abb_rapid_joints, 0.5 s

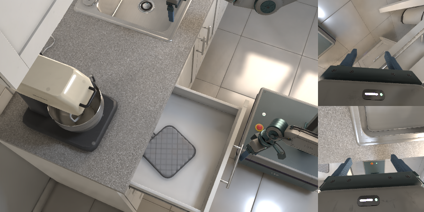R joints 54 -24 55 -14 -111 14, 718 15 1072, 0 0 -100, 0 -100 0, 110. L joints -40 18 116 -11 -65 159, 229 398 769, 26 35 -90, 56 70 44, 78. Torso joints 878. Camera 343 924 2315, 20 -35 -92, -92 -40 -5
T_ROB_R: MoveAbsJ [54.0,-23.5,54.8,-14.3,-110.6,14.3], vmax, fine, tool0;
T_ROB_R: g_MoveTo 110.0;
T_ROB_L: MoveAbsJ [-40.1,18.3,116.4,-11.1,-64.6,158.5], vmax, fine, tool0;
T_ROB_L: g_MoveTo 78.1;
Set_torso [877.9];

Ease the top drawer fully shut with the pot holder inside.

T_ROB_R: MoveAbsJ [54.1,-23.5,54.5,-14.3,-110.5,14.4], vmax, fine, tool0;
T_ROB_L: MoveAbsJ [-25.1,15.7,107.0,-13.2,-60.4,146.3], vmax, fine, tool0;
T_ROB_L: g_MoveTo 78.5;
